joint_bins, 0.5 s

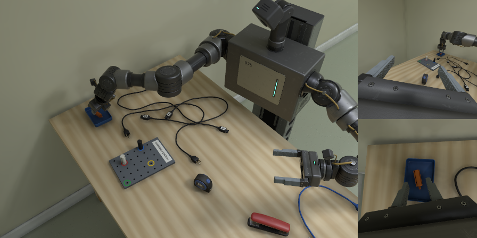R joints 97 -9 97 75 58 19 106, 599 -559 844, 1 -50 -87, -100 -2 1, 43. L joints 38 67 -3 120 -45 20 -100, 510 296 1091, 52 -85 -7, -84 -51 -18, 110. Torso joints 569. Base. Camera 1144 487 2003, -48 -46 -75, -66 75 -4

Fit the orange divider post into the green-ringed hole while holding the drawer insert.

118 134 133 123 120 120 133 79 127 128 129 128 128 128 128 255 128 128 128 128
